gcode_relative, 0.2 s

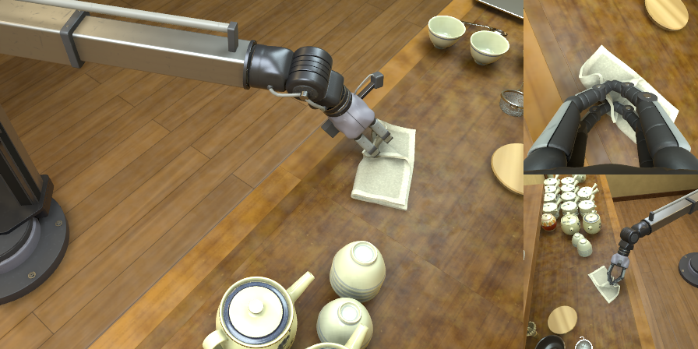R 369 1150 35, -4 62 -78, 92 33 21, 0, tips 18 -3 147, 18 6 149, -18 9 148, -18 -6 147. Camera 1017 854 791, -61 6 -79, 9 100 1

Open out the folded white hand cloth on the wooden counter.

G91 G1 X-1.4 Y6.5 Z0.2 A-0.2 B0.0 C-2.3 S0.0
